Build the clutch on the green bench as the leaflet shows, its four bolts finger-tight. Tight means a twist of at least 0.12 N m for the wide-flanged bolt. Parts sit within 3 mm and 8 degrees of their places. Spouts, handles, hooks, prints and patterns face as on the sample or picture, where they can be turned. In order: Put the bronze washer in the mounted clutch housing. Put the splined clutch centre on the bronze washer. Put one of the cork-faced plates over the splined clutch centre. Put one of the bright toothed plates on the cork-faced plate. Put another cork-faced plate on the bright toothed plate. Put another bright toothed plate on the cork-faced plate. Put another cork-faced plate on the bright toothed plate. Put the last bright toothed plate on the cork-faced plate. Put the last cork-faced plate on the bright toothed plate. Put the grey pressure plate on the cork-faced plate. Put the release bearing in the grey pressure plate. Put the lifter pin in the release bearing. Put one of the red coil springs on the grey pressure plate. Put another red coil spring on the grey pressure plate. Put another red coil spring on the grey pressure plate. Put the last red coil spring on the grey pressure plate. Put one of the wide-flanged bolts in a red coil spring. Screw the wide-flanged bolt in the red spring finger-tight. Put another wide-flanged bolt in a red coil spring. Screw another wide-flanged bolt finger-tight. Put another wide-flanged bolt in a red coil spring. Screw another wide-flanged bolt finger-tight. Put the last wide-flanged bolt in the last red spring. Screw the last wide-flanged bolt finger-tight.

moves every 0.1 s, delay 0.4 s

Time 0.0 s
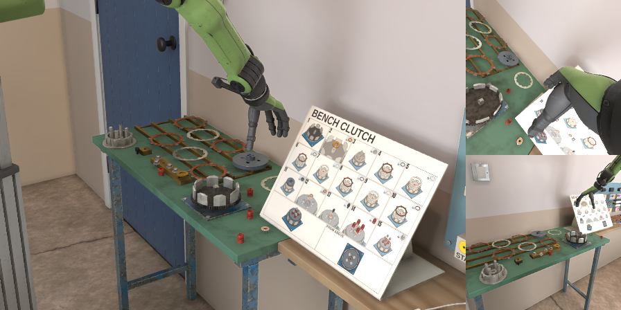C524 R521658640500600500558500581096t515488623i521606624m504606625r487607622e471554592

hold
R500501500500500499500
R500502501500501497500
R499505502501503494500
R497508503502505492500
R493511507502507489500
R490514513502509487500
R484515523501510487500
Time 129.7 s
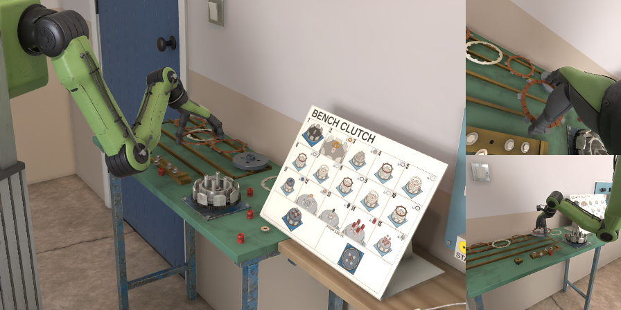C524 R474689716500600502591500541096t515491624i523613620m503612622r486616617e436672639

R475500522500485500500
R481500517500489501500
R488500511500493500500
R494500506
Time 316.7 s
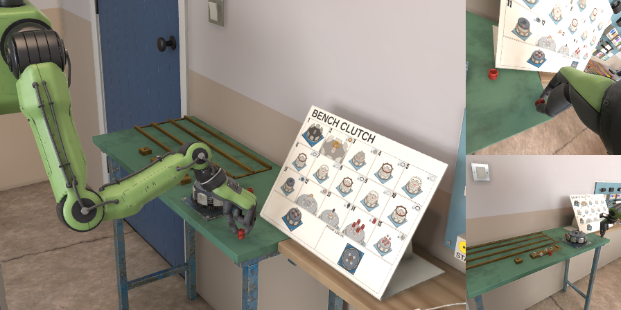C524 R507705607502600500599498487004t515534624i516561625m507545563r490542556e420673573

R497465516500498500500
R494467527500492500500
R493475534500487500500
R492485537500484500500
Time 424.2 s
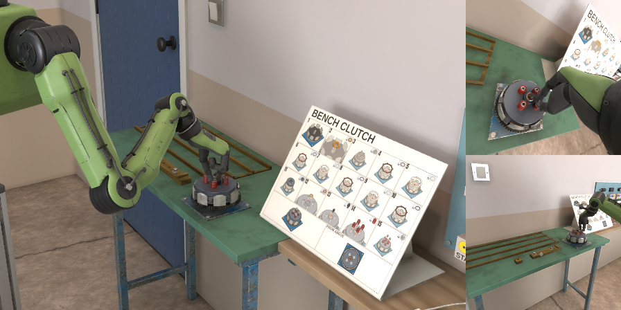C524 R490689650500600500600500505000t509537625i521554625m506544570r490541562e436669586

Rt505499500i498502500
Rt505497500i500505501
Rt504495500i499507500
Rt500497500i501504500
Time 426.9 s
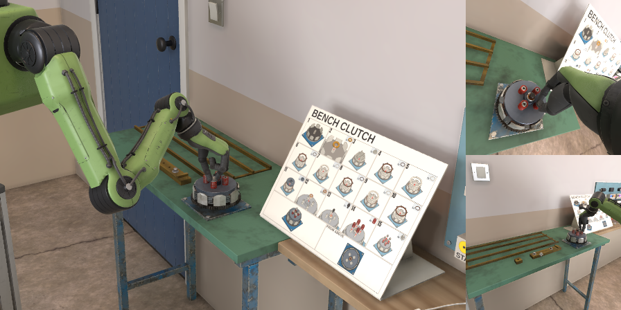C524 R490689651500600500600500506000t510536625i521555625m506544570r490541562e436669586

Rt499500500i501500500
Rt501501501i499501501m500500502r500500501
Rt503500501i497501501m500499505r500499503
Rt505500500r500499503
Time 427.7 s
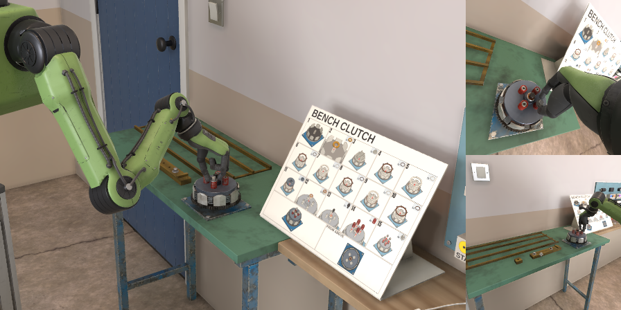C524 R490689650500600500600500505007t512531625i518563626m506544572r490541564e436669586

Rt501510497i501492497m500500498r500500499
Rm500500497r500500497
Rt501512496i501491497m500500497
Rt502513496i502490496m500500497r500500497
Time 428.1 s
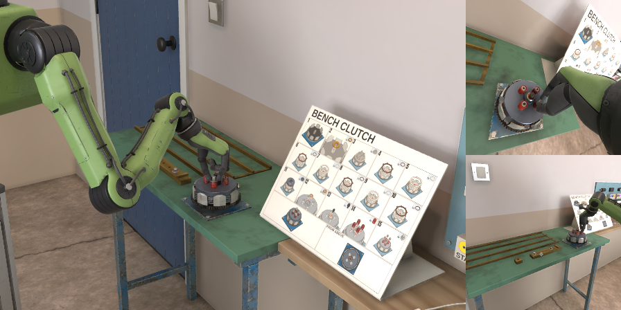C524 R490689650500600500600500505003t515534625i515559626m506543574r490540566e436669586

Rt502513496i502489496m500500497r500500497
Rt502514496i502488496m500500497
Rt502515495i502487495m500500497r500501498
Rt502516495i502486495m500500497r500501498
Rt503517494i503484494m500500497r500501498
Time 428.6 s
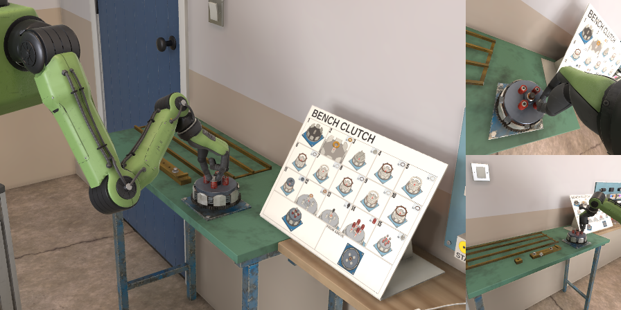C524 R490689650500600500600500505001t514535625i516558625m506544571r490540563e436669586

Rt503519494m500500497r500501498
hold
Rt503519493i502483493m500501498r500501498
hold
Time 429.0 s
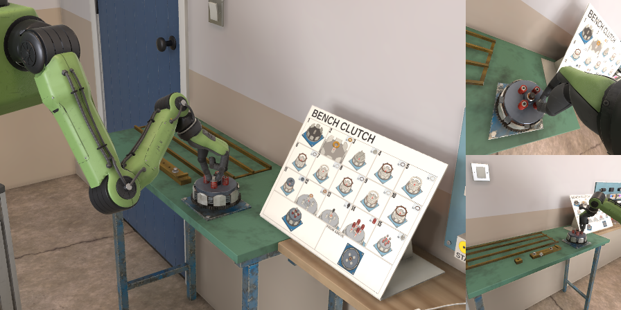C524 R490689650500600500600500506000t514535625i516558625m506544567r490541560e436669586

hold
hold
hold
Rt502512496i502488496m500500501r500500501
Rt500498500i501502500m500500502r500499502
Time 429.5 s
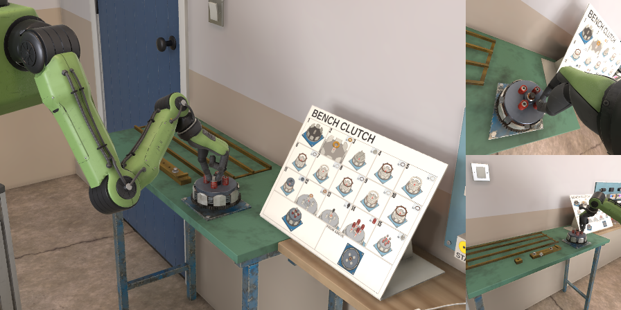C524 R490689651500600500600500506001t514536625i516558625m506545564r490543556e436669586

Rt499496500i501505500m500500503
Rt496497500i504503500m500500503r500499502
Rt492501500i507500500r500500502
Rt490505500i509496500m500500502r500500502
Rt493507500i507494500r500500502
Rt500508500i501492499
Rt509512498i495488496m500500501r500500501
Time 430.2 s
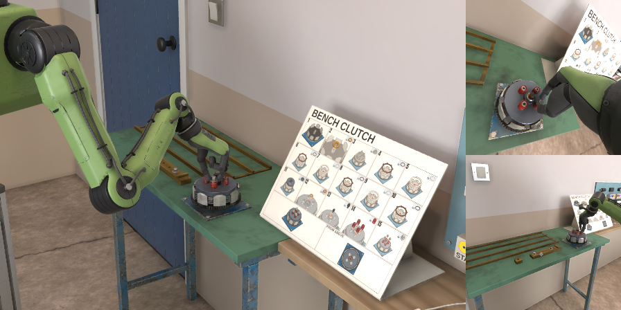C524 R490689650500600500600500505006t511532625i519561625m506545567r490541559e436669586

Rt514515497i494484494
Rt516509498i496489496m500500501r500500501
Ri496490496
Ri495489495m500500501
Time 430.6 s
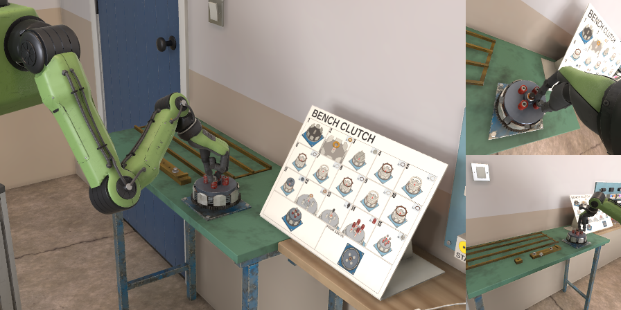C524 R490689650500600500600500505000t504539625i526554625m506545568r490541561e436669586

Ri496489495
Rt513511497
Rt514512496
Rt514513496
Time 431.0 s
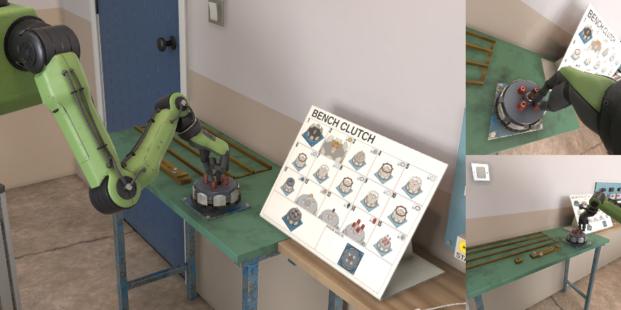C524 R490689650500600500600500505000t507539625i523554625m506545570r490541562e436669586

Ri498489495
hold
Rt502498500i500502500
Rt500496500i502505500
Rt500495500i503506500r500500501
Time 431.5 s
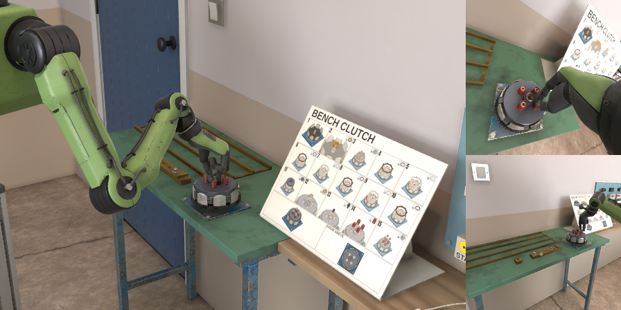C524 R490689650500600500600500506000t507539624i521554625m506545570r490542562e436669586

Rt499498500i503503500
Rt497500500i504500500
Rt496503500i504497500
Rt496504500i503496500
Rt500505500i500495500
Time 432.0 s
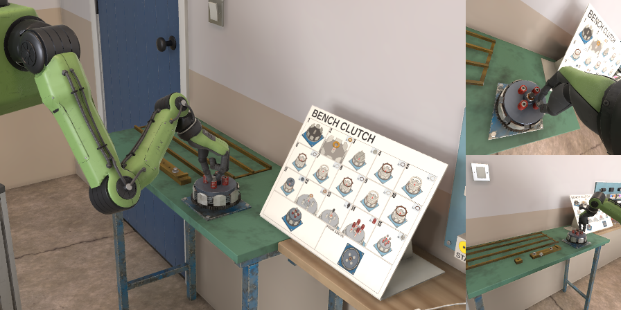C524 R490689651500600500600500506002t507535624i522558625m506545570r490541562e436669586

Rt507509500i496491498
Rt513514498i494486495
Rt514514497i494485494
Rt515508499i496490497
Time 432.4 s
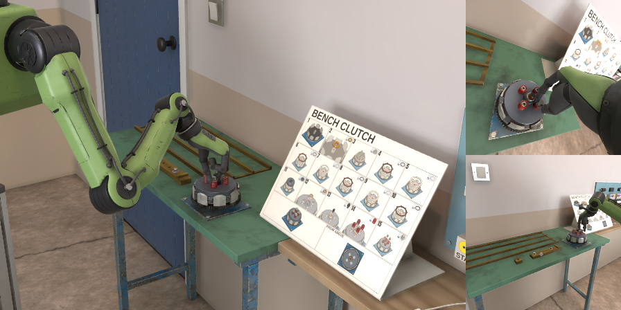C524 R490689650500600500600500505000t502536624i527557625m506545570r490542563e436669586

Ri497491497
Rt515506499i499492497
hold
Rt514507498i499491496
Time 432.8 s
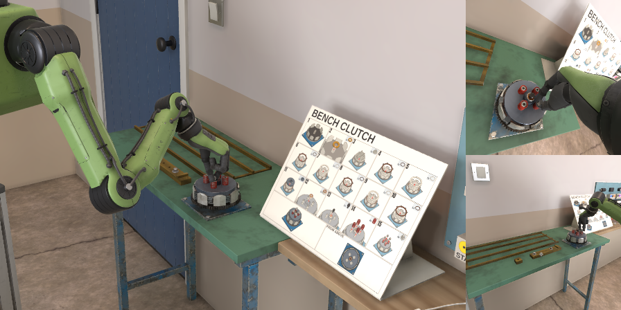C524 R490689650500600500600500505000t505542624i523553625m506545570r490542563e436669586

Rt514508498
hold
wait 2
Rt499495501i502502500
Rt497493501i504504500
